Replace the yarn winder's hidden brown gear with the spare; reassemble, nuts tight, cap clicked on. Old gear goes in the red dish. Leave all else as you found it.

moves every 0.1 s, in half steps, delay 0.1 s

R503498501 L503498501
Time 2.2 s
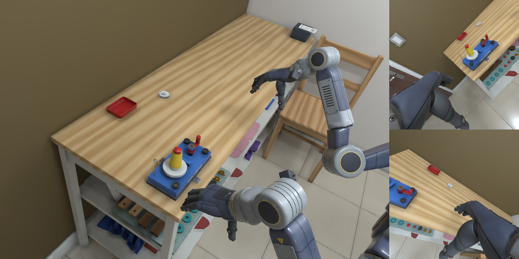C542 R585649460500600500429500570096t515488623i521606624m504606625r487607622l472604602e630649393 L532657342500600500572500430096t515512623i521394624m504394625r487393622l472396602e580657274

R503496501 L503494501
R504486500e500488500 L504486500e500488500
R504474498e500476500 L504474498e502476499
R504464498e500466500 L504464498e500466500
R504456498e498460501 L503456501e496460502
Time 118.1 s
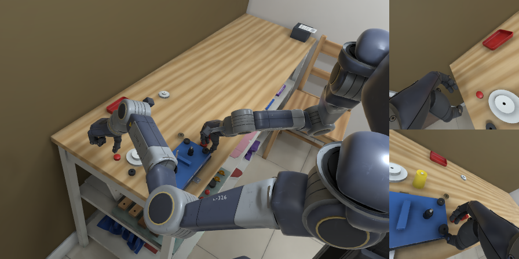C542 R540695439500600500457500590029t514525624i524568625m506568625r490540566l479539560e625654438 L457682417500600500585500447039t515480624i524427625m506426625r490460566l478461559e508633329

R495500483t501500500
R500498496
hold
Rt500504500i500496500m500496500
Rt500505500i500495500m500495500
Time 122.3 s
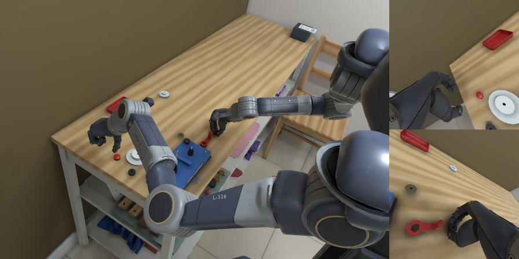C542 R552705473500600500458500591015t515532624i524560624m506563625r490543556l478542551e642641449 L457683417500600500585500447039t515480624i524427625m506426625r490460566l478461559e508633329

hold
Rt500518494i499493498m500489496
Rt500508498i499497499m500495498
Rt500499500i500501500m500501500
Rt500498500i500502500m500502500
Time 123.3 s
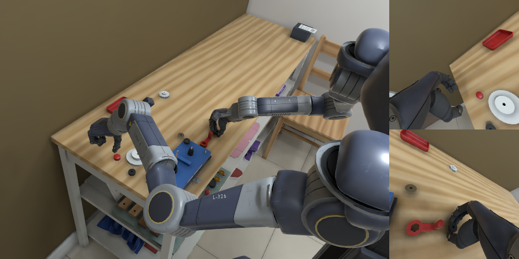C542 R552705473500600500458501591028t515526624i524567625m506570625r490542558l479541552e642641449 L457683417500600500585500447039t515480624i524427625m506426625r490460566l478461559e508633329

Rl500499504
R501496497i500501500r500500504
R498480496500498500500i500501500r500500502l500500502
R497458493500496500500r500500502
R483444481500486500500l500500502
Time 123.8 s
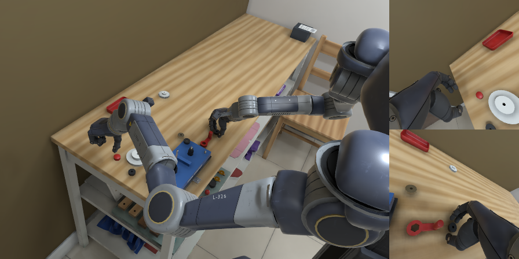C542 R552702472500600499457501590033t515523624i524571625m506572625r490541564l478540557e643640450 L457683417500600500585500447039t515480624i524427625m506426625r490460566l478461559e508633329

R470438469500474500500r500500502
R464452466502468499500
R464474466501466502500e480478530
R463488464501464502500l501499501
R461492464500464500500
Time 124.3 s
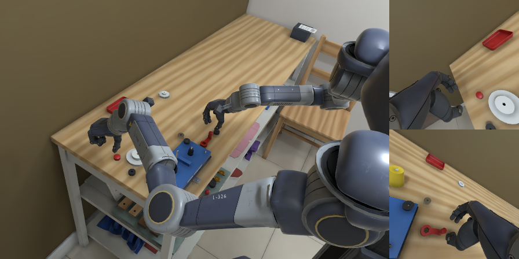C542 R543690465500600500434500576034t515523624i524571625m506572625r490541566l478540559e639634458 L457683417500600500585500447039t515480624i524427625m506426625r490460566l478461559e508633329

R461492464500466500500
R461492464500466500500
R460494463498466501500
R463494464498466501500
R463494464501466502500e462476527
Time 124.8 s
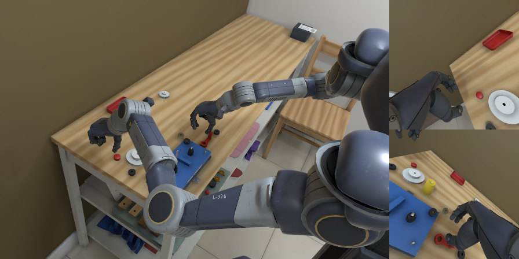C542 R532689455501600500413501549034t515523624i524571625m506572625r490541566l479539560e630630465 L457683417500600500585500447039t515480624i524427625m506426625r490460566l478461559e508633329

R462496466501466502500
R464506467500468500500
R470514469500472500500
R482526479500482500500
R494536492
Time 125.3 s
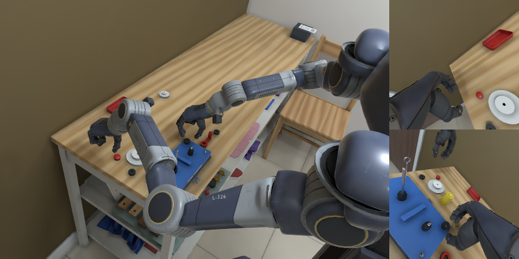C542 R522691447501600500402500522034t515523624i524571625m506572625r490541566l479539560e620626469 L457683417500600500585500447039t515480624i524427625m506426625r490460566l478461559e508633329

R500526496
hold
hold
hold
hold
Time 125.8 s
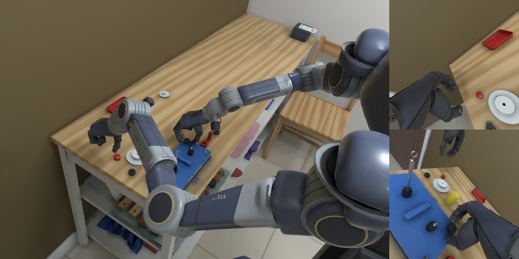C542 R522695446501600500402500521034t515523624i524571625m506572625r490541566l479539560e620628468 L457683417500600500585500447039t515480624i524427625m506426625r490460566l478461559e508633329

hold
R500498500
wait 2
R525498518501498502500t500502500i500497500m500498500
R543496530t500503500i500498500r500500499l500500499
R526496500t501511498i499494499m500495499r500500498l500501498
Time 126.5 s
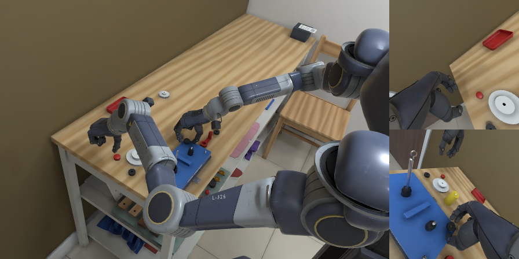C542 R525695449499600500402499520033t515524624i525573626m506571625r490541566l479539560e625626468 L456683417500600500585500447039t515480624i524427625m506426625r490460566l478461559e508633329

R504500464t502518495i498485497m500492497r500500497l501500497e492514492
R496500441t502520494i498481496m500491497r500500497l501500497e479524487
R493500431497498499500r500500497l501500497e475528487
R466500445i499480496m501493498r500500497e451520493
R443500468t498481506i499495500m502499501r500500502l500500502e431506501
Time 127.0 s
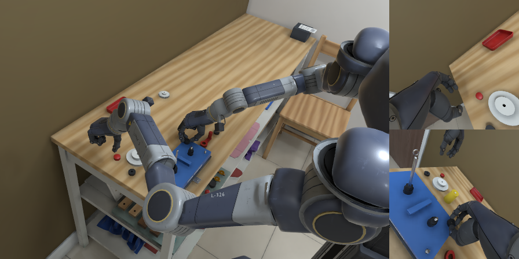C542 R523695443499600501402499522009t517544619i523565624m504571625r490540562l479539556e620631466 L457683418500600500585500447039t515480624i524427625m506426625r490460566l478461559e508633329

R462500518t498480506i501507502m501501501r500500502l500499503e461488510
R495500545e501476517
R509500557r500500502l500500502e514472518
R517502560m500501500
R547504543t490495501i500501500r500500502
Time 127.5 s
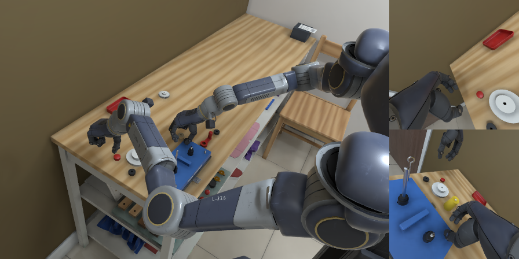C542 R517694447499600498402500520025t530528624i524568625m506568625r490540565l479539559e617626469 L457682417500600500585500448039t515480624i524427625m506426625r490460566l478461559e508633329

R571506518t484496501
R547510478t483498500
R505500450t495501500
R493500431t499502500i500495499
R489498422i501492499e473526488
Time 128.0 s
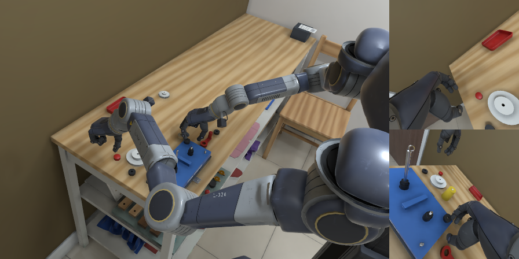C542 R526695448499600500402499522034t512524624i523578626m506569625r490540566l479539559e625630466 L457683419500600500585500447039t515480624i524427625m506426625r490460566l478461559e508633330

R466500451i500487498e449514498
R444500491t501500500i500496499m501490498e433502507
R461498530i500501500m500497499e462486512
R494498548m500499500e500476515
R510500554i500502501e515474515
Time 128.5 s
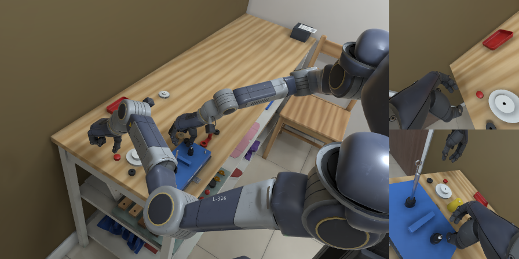C542 R516695444500600500402500520028t518525625i523567625m506568625r490540566l479539559e616630467 L457682417500600500585500447039t515480624i524427625m506426625r490460566l478461559e508633329

R516500558t493501500m500501501e520474516
R544500542t489502500e544484507
R565502516t486509499e565496494
R544502470t494505499e538512486
R509500449t498502500e499524483
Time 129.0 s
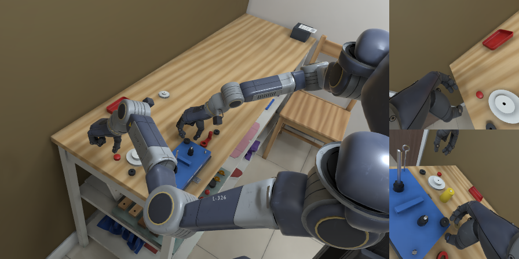C542 R526695451500600500402500521029t516525624i523570626m506569626r490540566l479539559e627628467 L457683418500600500585500447039t515480624i524427625m506426625r490460566l478461559e508633330

R492500430i501497499e480532483
R486498421t501499500i502492499e471530484
R464500450i501488498m501496499e450518495
R442498492m501490497e435502506
R462498529i500501500e462488514
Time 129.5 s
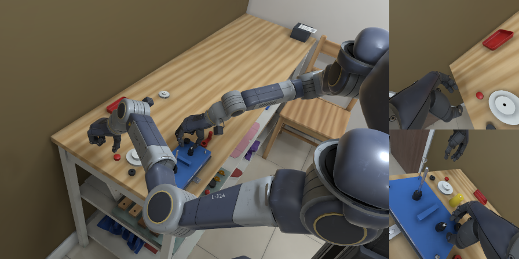C542 R520695440500600500402500520028t515525624i524567625m506570626r490540566l479539559e617633464 L457682417500600500585500447039t515480624i524427625m506426625r490460566l478461559e508633329

R496500547m500499500e500478515
R510500554e515476515
R517500560t494501500e520474516
R544500542t488504500m500501500e544482507
R563500510t487511499e562496493
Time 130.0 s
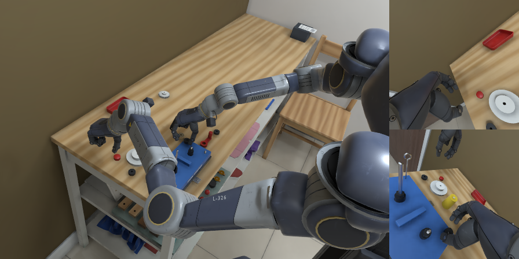C542 R520695452500600500402500520034t520519625i524568625m506568625r490540566l479539559e622628468 L457682417500600500585500447039t515480624i524427625m506426625r490460566l478461559e508633329

R541500468t497504499e537514484
R506498447t500501500e497524484
R492498430e480530484
R487500423i501492499e474530485
R464500452i500488499m501495499e452518494
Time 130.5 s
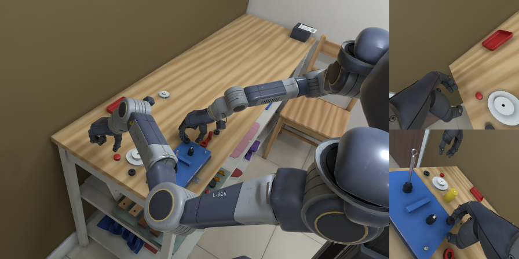C542 R525695444499600501402499521035t514526625i524574626m505576627r490540566l479539559e624634463 L456683418500600500585500447039t515480624i524427625m506426625r490460566l478461559e508633329

R444500491i500496500m501490498e433502507
R462500529i501500500m500497499
R494500548i500502500
R508498555m500501500
R513498555t494501499
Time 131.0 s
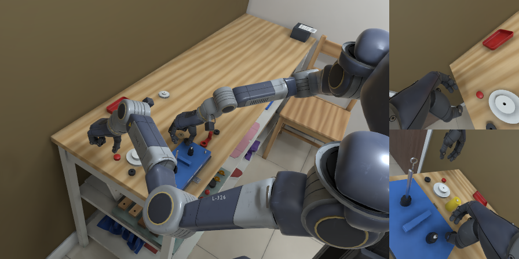C542 R517695446500600499402500520030t524523625i524568625m506568625r490540566l479539559e618631466 L457683417500600500585500447039t515480624i524427625m506426625r490460566l478461559e508633329

R520500522
R524500481t486511498
R518500466t493509498
Rt498503499
Rt502500500
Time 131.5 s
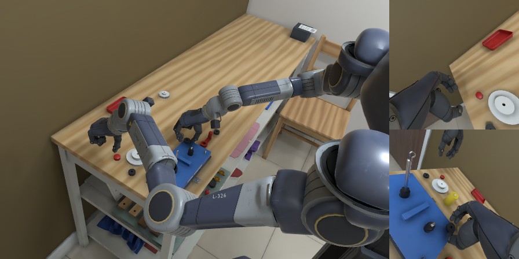C542 R521695447500600500402500520026t512527624i523569625m507568625r490540566l479539559e622633464 L457683418500600500585500447039t515480624i524427625m506426625r490460566l478461559e508633329

Rt503498501
hold
hold
R525500518e521484508
R542500532e541474509
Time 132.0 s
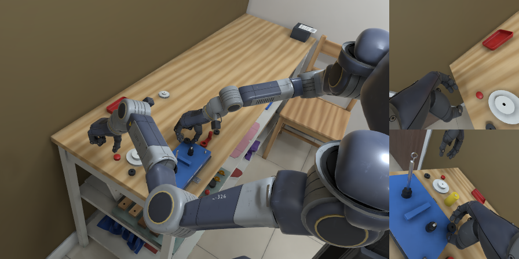C542 R523695448500600500402500520029t515525624i524570626m507568625r490540566l479539559e624631465 L457683417500600500585500447039t515480624i524427625m506426625r490460566l478461559e508633329

R527500502e522494500
R504500464i499493499
R495500437i500490499
R491500432i500486498
R464500452i499485498
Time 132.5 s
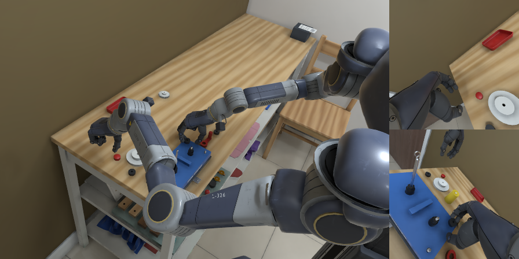C542 R524695442499600500402499521033t515525624i524569626m506577627r490540566l479539559e625635462 L456683418500600500585500447039t515480624i524427625m506426625r490460566l478461559e508633329

R442500492i500497499m500490498
R462500527i501503501
R496500547m500499500e501476517
R510500554e515472520
R516500558i500501500e518474516
